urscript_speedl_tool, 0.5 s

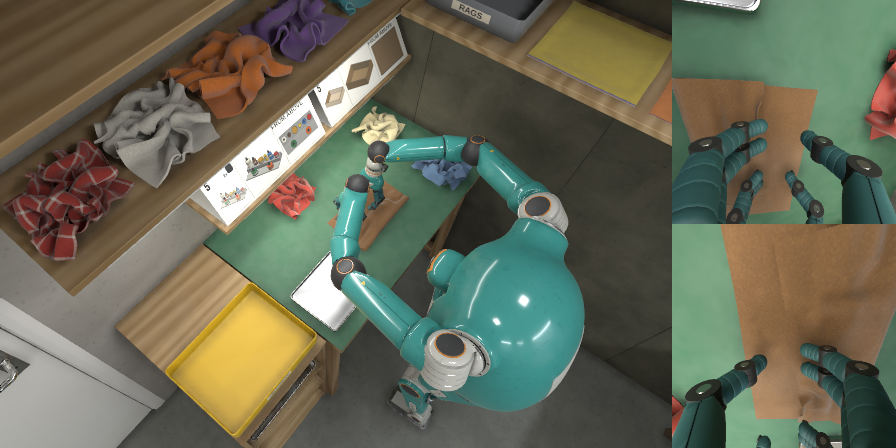R 126 1395 924, -11 98 -14, 78 0 -62, 36, tips 0 -27 146, 12 26 147, -12 26 147. L 60 1366 845, -8 98 18, -78 -17 60, 36, tips 0 27 146, 12 -26 147, -12 -26 147. Base. Camera 1422, 1 86 51, 100 -1 0

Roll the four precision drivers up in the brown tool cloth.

speedl(in_tool([0.000, 0.016, 0.001, 0.00, -0.01, -0.01]), a=5) # right
rq_move(183) # right
set_thumb([0.000, 0.000, 0.000]) # right
set_index([0.000, 0.000, 0.000]) # right
set_middle([0.000, 0.000, 0.000]) # right
speedl(in_tool([0.000, 0.000, 0.000, 0.00, 0.00, 0.00]), a=5) # left
rq_move(183) # left
set_thumb([0.000, 0.000, 0.000]) # left
set_index([0.000, 0.000, 0.000]) # left
set_middle([0.000, 0.000, 0.000]) # left
set_base([0.000, 0.000, 0.000])
